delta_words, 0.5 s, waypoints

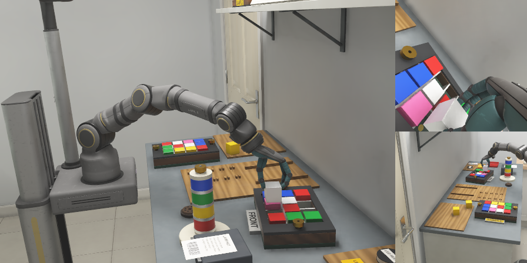R 173 460 1017, -1 99 -17, 100 1 -3, 36, tips 12 14 105, 18 62 105, 3 62 105. Base. Camera 1493, -2 28 96, 100 7 0

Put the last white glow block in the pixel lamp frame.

R down 10 near 12 tipaway 0 close 14t501515497i500490498m500494499 B500499500
